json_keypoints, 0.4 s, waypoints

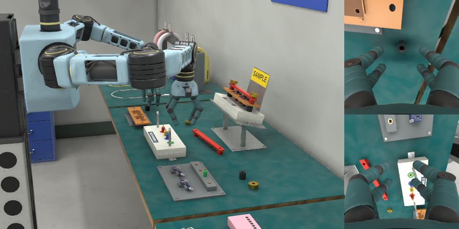R 448 -148 942, -1 1 -100, -99 10 1, 37, tips 19 -26 131, 19 27 131, -19 26 131, -19 -26 131. L 445 410 843, 0 0 -100, -10 100 0, 60, tips 19 38 131, 19 -38 131, -19 -38 131, -19 38 131. Base. Camera 80 -1548 1436, 22 92 -31, 97 -23 0
{"right": {"points": [449.9, -149.5, 1061.7, 476.6, -151.3, 941.3, 419.9, -145.5, 942.1], "thumb": [18.7, -26.4, 130.8], "index": [18.6, 26.8, 131.4], "middle": [-18.6, 26.3, 131.0], "ring": [-18.6, -26.1, 131.2]}, "left": {"points": [445.6, 410.0, 963.3, 441.5, 449.6, 843.2, 449.3, 369.8, 843.4], "thumb": [18.6, 38.1, 131.2], "index": [18.6, -38.3, 131.3], "middle": [-18.6, -38.4, 131.3], "ring": [-18.6, 38.1, 131.4]}, "base": [0.0, 0.0, 0.000]}

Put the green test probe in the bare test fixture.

{"right": {"points": [465.5, -271.0, 1049.2, 492.6, -278.3, 929.1, 437.5, -264.1, 929.3], "thumb": [18.7, -26.3, 130.8], "index": [18.6, 26.7, 131.4], "middle": [-18.6, 26.1, 131.1], "ring": [-18.6, -25.9, 131.4]}, "left": {"points": [445.6, 409.8, 963.3, 441.7, 449.4, 843.3, 449.3, 369.8, 843.4], "index": [18.6, -38.7, 131.5], "middle": [-18.6, -38.7, 131.5], "ring": [-18.6, 38.8, 131.5]}}
